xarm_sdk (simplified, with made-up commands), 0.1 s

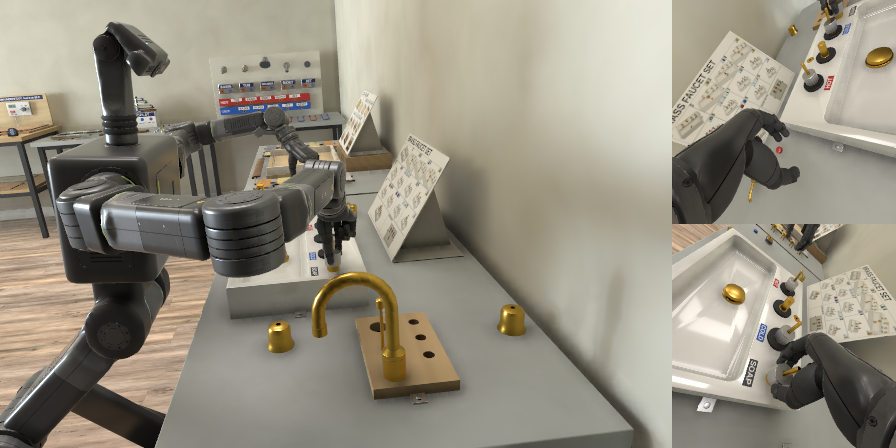R 427 -41 111, 1 -1 -100, 24 97 -1, 28, tips 15 25 124, 24 69 125, 6 69 125, -10 41 58, -21 40 52. L 386 445 151, 0 -1 -100, -73 68 -1, 49, tips 15 -15 124, 24 -79 126, 6 -79 125, -10 -40 66, -21 -39 59. Base. Camera 367 -1003 519, 7 94 -33, 99 -10 -6
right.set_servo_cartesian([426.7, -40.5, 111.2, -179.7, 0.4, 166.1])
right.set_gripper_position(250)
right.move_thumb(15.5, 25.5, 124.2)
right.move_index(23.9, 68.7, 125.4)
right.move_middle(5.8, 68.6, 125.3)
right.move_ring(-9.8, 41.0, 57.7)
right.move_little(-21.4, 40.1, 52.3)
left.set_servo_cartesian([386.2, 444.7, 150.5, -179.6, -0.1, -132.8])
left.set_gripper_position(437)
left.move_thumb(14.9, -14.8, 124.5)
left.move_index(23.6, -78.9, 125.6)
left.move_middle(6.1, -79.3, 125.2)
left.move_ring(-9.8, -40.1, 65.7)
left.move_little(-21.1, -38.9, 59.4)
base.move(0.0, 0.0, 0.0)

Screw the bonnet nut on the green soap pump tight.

right.set_servo_cartesian([426.4, -40.4, 111.5, -179.6, 0.4, 145.6])
right.set_gripper_position(121)
right.move_thumb(16.3, 32.8, 122.3)
right.move_index(23.2, 63.5, 124.5)
right.move_middle(5.8, 63.6, 124.3)
right.move_ring(-9.5, 41.3, 56.2)
right.move_little(-21.1, 40.3, 51.5)
left.set_servo_cartesian([386.2, 444.8, 150.7, -179.6, -0.1, -132.8])
left.move_thumb(15.0, -14.6, 124.5)
left.move_index(23.6, -78.7, 125.6)
left.move_middle(6.0, -79.3, 125.2)
left.move_ring(-9.9, -40.1, 65.6)
left.move_little(-21.5, -39.0, 58.9)
base.move(0.1, 0.0, 0.0)
